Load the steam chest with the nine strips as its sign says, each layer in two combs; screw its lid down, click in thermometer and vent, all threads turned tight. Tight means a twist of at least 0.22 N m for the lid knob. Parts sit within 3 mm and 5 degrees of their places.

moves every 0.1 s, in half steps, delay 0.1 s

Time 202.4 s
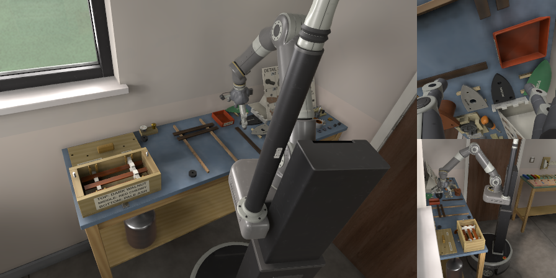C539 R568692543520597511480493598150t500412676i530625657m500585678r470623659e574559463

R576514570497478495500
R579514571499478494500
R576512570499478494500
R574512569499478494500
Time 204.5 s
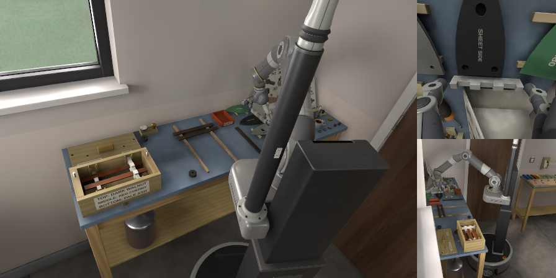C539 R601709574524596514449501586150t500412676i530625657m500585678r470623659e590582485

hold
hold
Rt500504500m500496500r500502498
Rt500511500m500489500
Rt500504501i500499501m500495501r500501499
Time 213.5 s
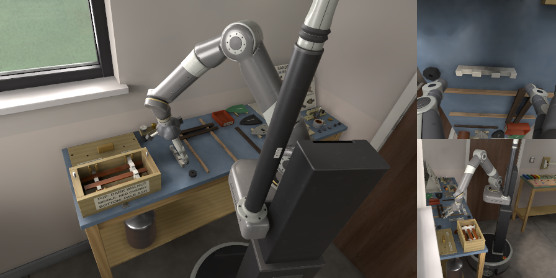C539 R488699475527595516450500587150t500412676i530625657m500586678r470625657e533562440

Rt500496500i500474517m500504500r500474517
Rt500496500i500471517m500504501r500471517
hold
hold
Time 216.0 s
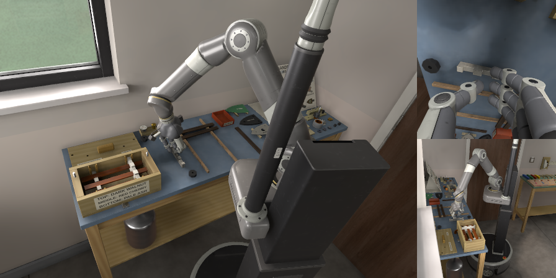C539 R488698475523596514434505575009t500483676i530515678m500515678r470515678e537560442

R501500502488466504500
R500498500489466506500
R502498499489464506500
R504498503489464506500
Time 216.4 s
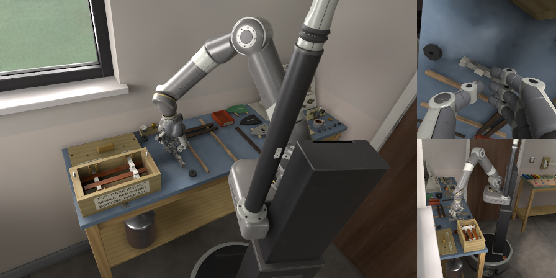C539 R488698475517598510416509554008t500483676i530515678m500515678r470515678e542560446

R503498501489466506500
R503500501491464505500
R503500501491464505500
R502500499492464507500
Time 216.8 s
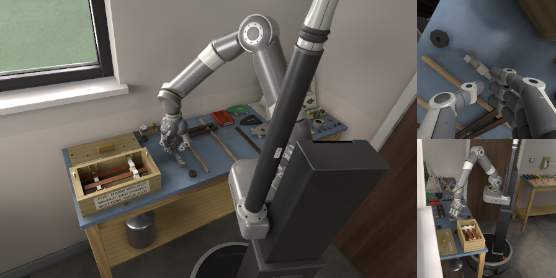C539 R489698475510599507404508528008t500483676i530515678m500515678r470515678e547559449

R503498501492464507500
R503498501492464507500
R501500502493466508500
R503500501493466508500
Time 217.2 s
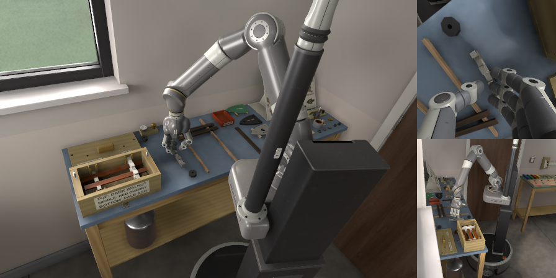C539 R489698475504600503400504500008t500483676i530515678m500515678r470515678e552558453

R503498501495464507500
R503500501495464507500
R501500502496464509500
R501500502496466509500
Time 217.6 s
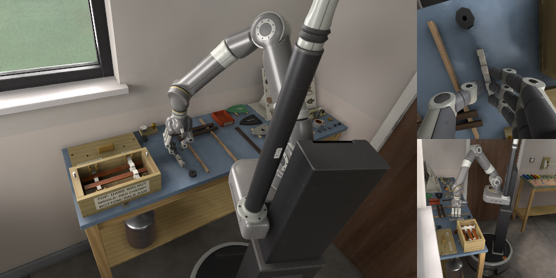C539 R489698475497600499405497470008t500483676i530515678m500515678r470515678e559559458

R502498499498470508500
R502500499499476507500
R500500500499486503500
R500500500498496501500
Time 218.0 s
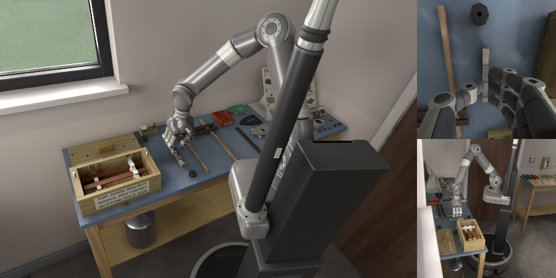C539 R489698475493600496413492451008t500483676i530515678m500515678r470515678e562559460

hold
hold
R500516500t500496500i500504500m500504500r500504500
R500532500t500491500i500509500m500509500r500509500
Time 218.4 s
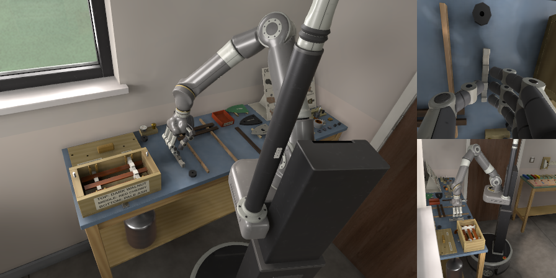C539 R489698475492600496414491450008t500483676i530515678m500515678r470515678e563560461

R498538501
R498536501
R500532500
R500526500
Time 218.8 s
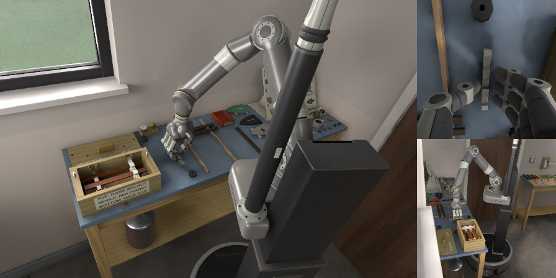C539 R489705475492600495414491450024t500476676i530523678m500523678r470523678e559564464

R500516500
R500504500
hold
hold
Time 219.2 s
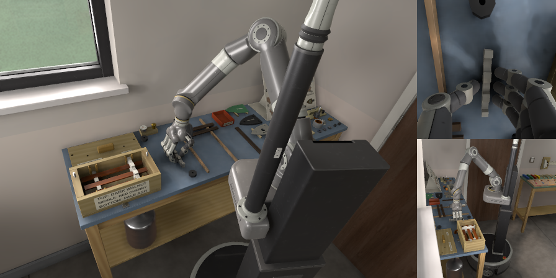C539 R489709475492600496414491450026t500475676i530523678m500523678r470523678e557565465

Rt500505500i500495500m500494500r500495500
hold
Rt500505500i500495500m500494500r500495500
Rt500505500i500495500m500494500r500495500
Rt500505500i500495500m500494500r500495500
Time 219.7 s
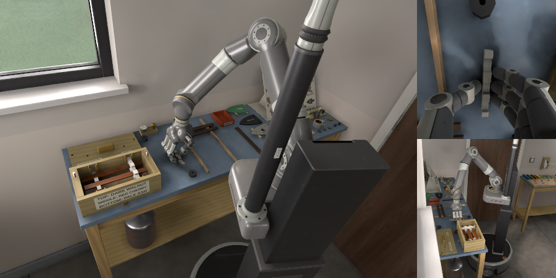C539 R489709475492600496414491450017t500479676i530519678m500518679r470519678e557565465

Rt500505500i500495500m500494500r500495500
Rt500499500i500495500m500499499r500495500
Rt500503498i500499499m500497498r500499499
Rt500509496i500497498m500494497r500497498
Rt500515494i500495497m500492497r500496497
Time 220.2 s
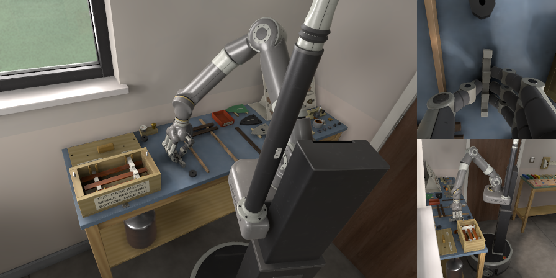C539 R489709475492600496414491450012t500480676i530514679m500515678r470514679e557565465

R500496500i500494498r500494498
R500488500
R500476500i500494498
R500464500
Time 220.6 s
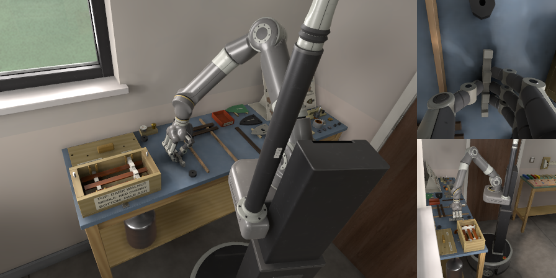C539 R489708475492600496414491450009t500482675i530515678m500514678r470515678e558565465

R500458500
R502458499
R500468500
R500486500
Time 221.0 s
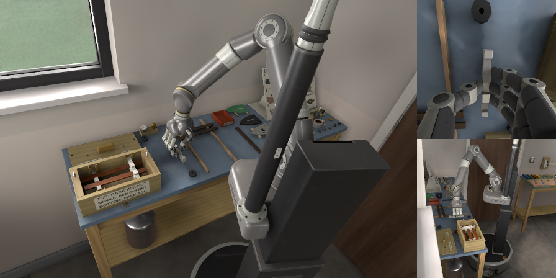C539 R489700475492600496414491450009t500482675i530515678m500514678r470515678e562560461

hold
hold
hold
R500476500
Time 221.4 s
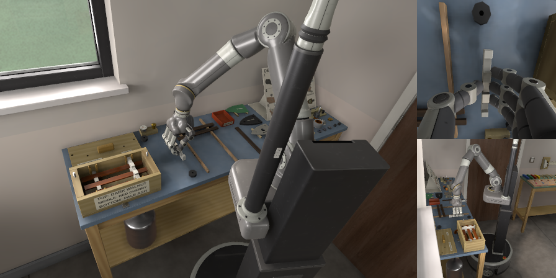C539 R489698475492600496414491450009t500482675i530515678m500514678r470515678e563560461

R499448498
R491424491
R478412480
R453420464
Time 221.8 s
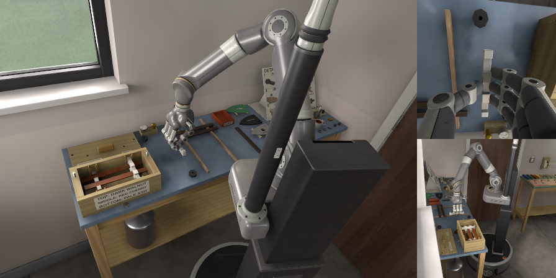C539 R488688474492600496414491450009t500482675i530515678m500514678r470515678e566555456

R434440445e480492479
R419466434
R415488430
R414500428
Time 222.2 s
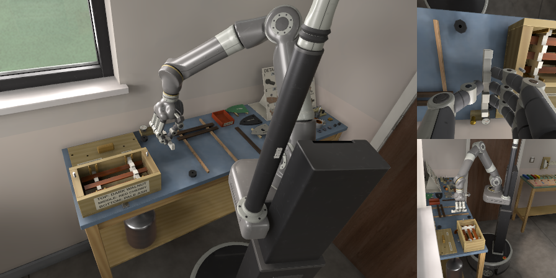C539 R475674464492600496414491450009t500482675i530515678m500514678r470515678e562553450

R414504428
R414506428499500503500
R414506428
R414506428
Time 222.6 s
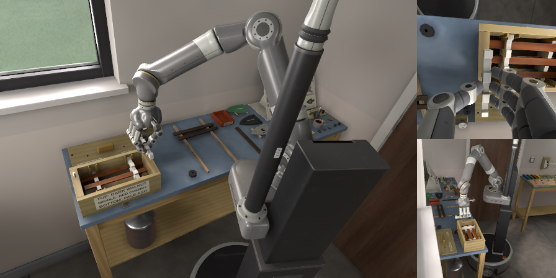C539 R456675448493600495414491450009t500482675i530515678m500514678r470515678e547558449

R414506428
R414506428
R414508428499500503500
R417512431
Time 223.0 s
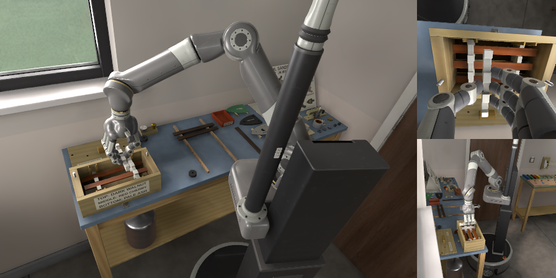C539 R437676432492600495414491450009t500482675i530515678m500514678r470515678e531566445

R425516436
R445524452
R467528472
R485516490499500503500
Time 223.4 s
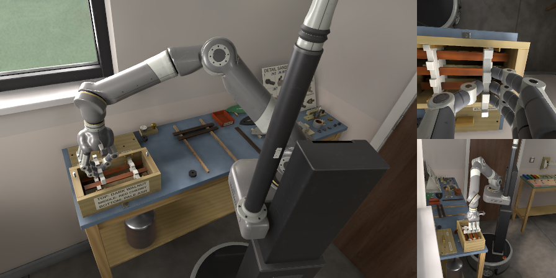C539 R420680418492600495414491450009t500482675i530515678m500514678r470515678e517576438

R497504499
hold
hold
hold
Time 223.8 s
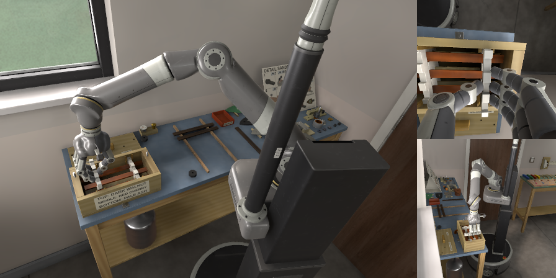C539 R419683417491599495414490450009t500482675i530515678m500514678r470515678e515578437

hold
R501506502
R501514502
R501518502
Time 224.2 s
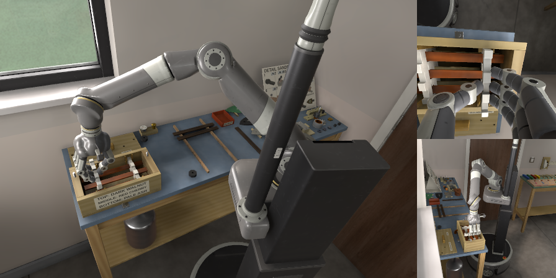C539 R418684417491599495414490450009t500482675i530515678m500514678r470515678e515579438

R500516500
hold
R500502500
hold
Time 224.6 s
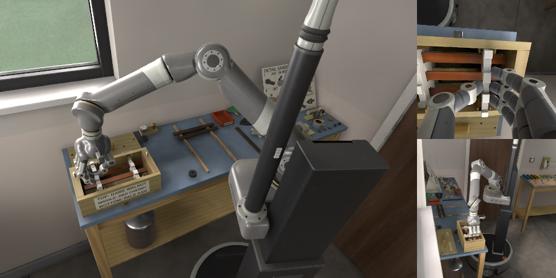C539 R418686417491599495414490450009t500482675i530515678m500514678r470515678e514580438

hold
R502518499
R502536499
R500538500
R498526501
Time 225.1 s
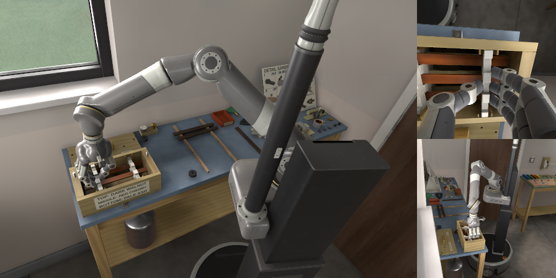C539 R419692417491599495414490450009t500482675i530515678m500514678r470515678e513581438

R502512499
hold
R500498500
hold
Rt500510496i500495498m500495498r500495498
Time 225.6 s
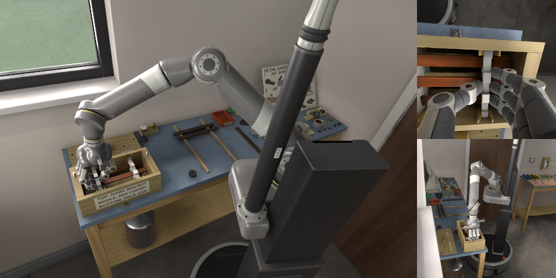C539 R418694417491599495414490450009t500482675i530515678m500514678r470515678e512583438

Rt500503499i500498500m500498500r500498500
Rt500499500i500501500m500501500r500501500
Rt500498500i500502500m500502500r500502500
Rt500497500i500504500m500503500r500504500
hold
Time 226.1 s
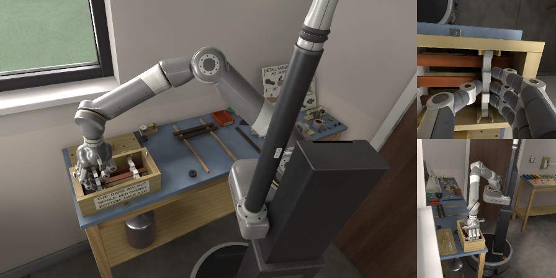C539 R418694417491599495414490450013t500480676i530516678m500516678r470516678e512583438

Ri500502500m500502500r500502500
Ri500502500m500503500r500502500
hold
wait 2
R500478500
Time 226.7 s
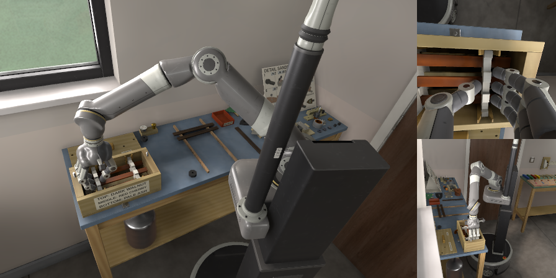C539 R418694417491599495414490450019t500478676i530520678m500520679r470520678e512583438

R500454500
R502434499
R503422501e521472498
R506410506500502500500
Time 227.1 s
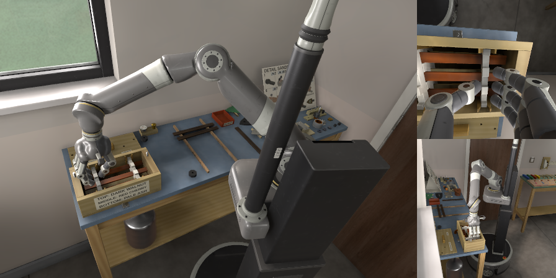C539 R418685417491599495414489450019t500478676i530520678m500520679r470520678e515579438

R514408517502508499500
R537434539501518497500
R559470563501530497500
R569502577502534499500
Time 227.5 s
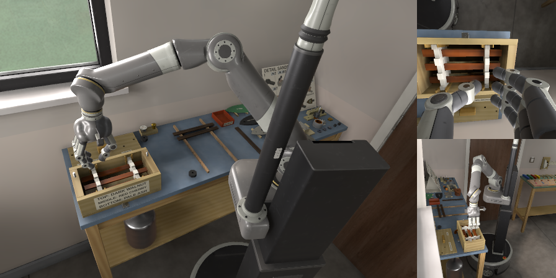C539 R422667421491599496411490456019t500478676i530520678m500520679r470520678e522570437

R571518577502534499500
R569526574502536499500
R568526575502536499500
R570528576502534499500
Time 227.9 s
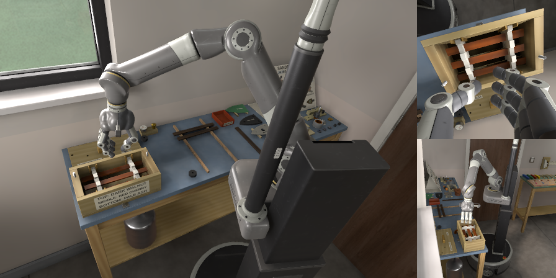C539 R437670438490600500402490481019t500478676i530520678m500520679r470520678e535562441

R570528576503534501500
R570528576503536501500
R569526574503534501500
R570526576501534502500
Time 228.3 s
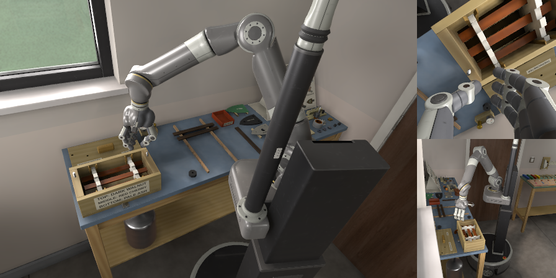C539 R453676455490599504401490508019t500478676i530520678m500520679r470520678e544557443

R570528576501534502500
R568528575501534502500
R568528575504534503500
R569526574504536503500
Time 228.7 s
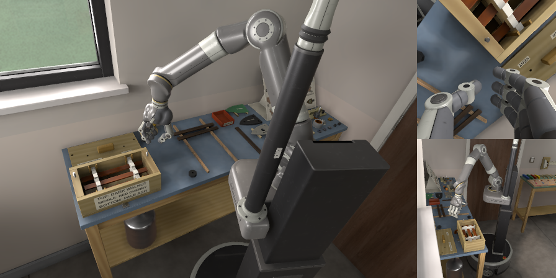C539 R468682472490599507406488533019t500478676i530520678m500520679r470520678e551554445

R569526574502536504500
R568526575502534504500e525502521
R570528576502534504500
R569528574503534505500
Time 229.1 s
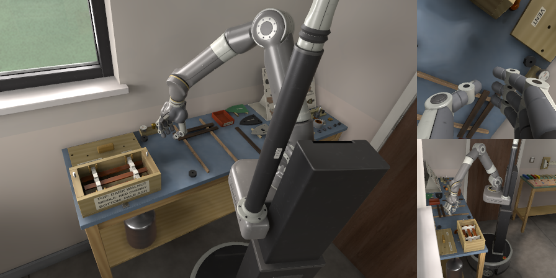C539 R483689488490599511419485557019t500478676i530520678m500520679r470520678e556554448

R569528574503534505500
R566526571503532505500
R561524567503530505500
R550520555502524504500
